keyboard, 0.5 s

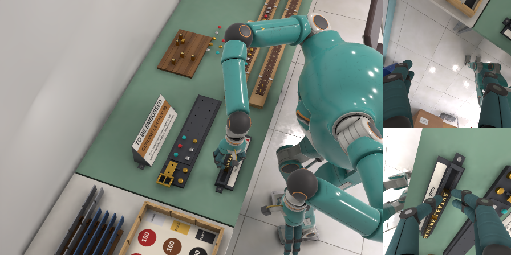R 124 1332 838, -9 100 1, -99 -9 -11, 18, tips 0 -18 146, 12 16 146, -12 17 147. L 258 1160 523, 0 100 0, -9 0 100, 126, tips 0 75 145, 12 -74 147, -12 -74 147. Base. Camera 1394, 0 80 60, 100 0 0

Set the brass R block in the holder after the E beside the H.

R> a28 r25 w107 x1
